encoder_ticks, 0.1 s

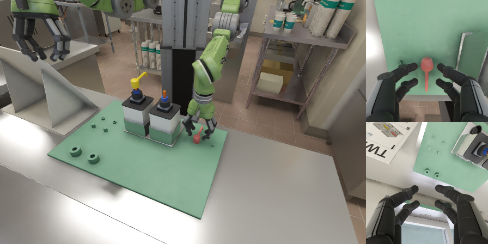R joints 28 -11 83 55 129 148 4, 510 -384 1154, 28 2 -96, -5 100 0, 33, tips 18 -24 147, 18 25 147, -18 24 146, -18 -24 147. L joints -19 -7 58 35 148 104 -126, 492 58 868, -1 0 -100, -37 -93 0, 39, tips 19 28 147, 18 -27 146, -18 -27 146, -18 28 146. Torso joints 838. Base. Camera 1013 -21 1353, -77 2 -64, 0 100 4
2365,1925,2992,2671,3510,3736,2089,33,18,-24,147,18,25,147,-18,24,146,-18,-24,147,1837,1968,2704,2448,3727,3230,617,39,19,28,147,18,-27,146,-18,-27,146,-18,28,146,838,0,0,2048

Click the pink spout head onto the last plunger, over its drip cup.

2366,1925,2993,2672,3510,3736,2089,33,18,-24,147,18,26,147,-18,24,146,-18,-24,147,1837,1970,2686,2452,3740,3205,633,39,19,28,147,18,-27,147,-18,-27,146,-18,28,146,838,0,0,2048
